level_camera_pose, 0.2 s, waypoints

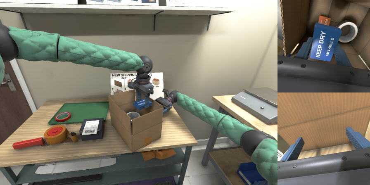R 94 474 703, -81 20 -55, -56 0 83, 108. L 22 356 593, 0 100 0, -56 0 83, 54. Base. Camera 572, 0 44 90, 100 0 0
R523619426419520445444500583108 L505589398500600500444500583054 B500500500

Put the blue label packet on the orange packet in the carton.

L506603398500600500444500583051
